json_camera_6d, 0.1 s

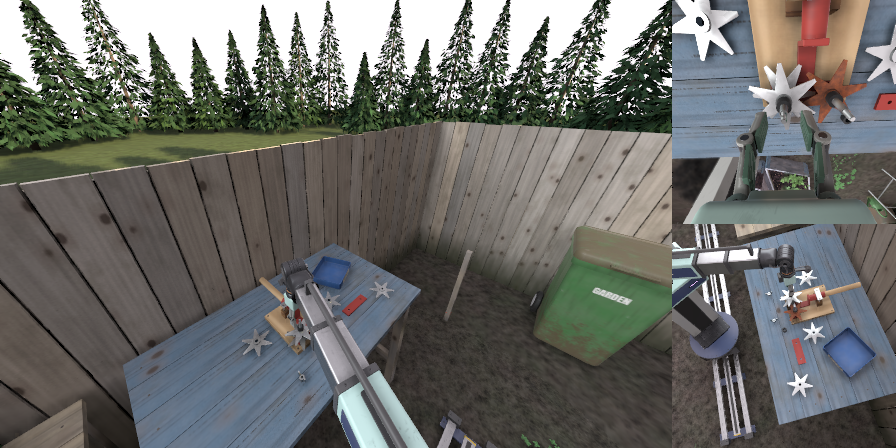R -135 348 828, 0 88 48, 69 -35 63, 42. Base. Camera 840, 0 -88 -48
{"arm": {"position": [-0.135, 0.348, 0.828], "rotation": [-0.723, -0.333, 0.605, 0.691, -0.349, 0.633], "gripper": 0.042}, "base": [0.000, 0.000, 0.000]}

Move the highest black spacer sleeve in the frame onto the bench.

{"arm": {"position": [-0.136, 0.386, 0.848], "rotation": [-0.724, -0.333, 0.605, 0.690, -0.348, 0.635], "gripper": 0.042}, "base": [0.000, 0.000, 0.000]}
